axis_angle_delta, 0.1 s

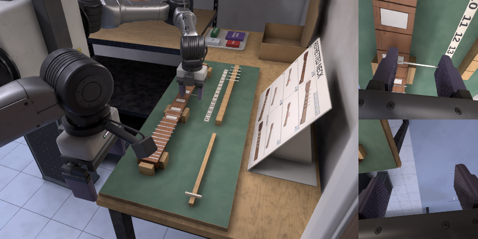R 380 -300 274, 0 0 -100, 0 -100 0, 94. L 402 243 92, 0 0 -100, 100 -2 0, 54. Base. Camera 606 -572 638, -23 75 -62, 96 29 -1

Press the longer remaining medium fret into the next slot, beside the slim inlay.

right position: 0.0 0.0 0.0
left position: -2.7 -4.3 -0.3; rotation: -0.42 0.83 -0.37 0.2; gripper: 4.3
base: 0.0 0.0 0.0
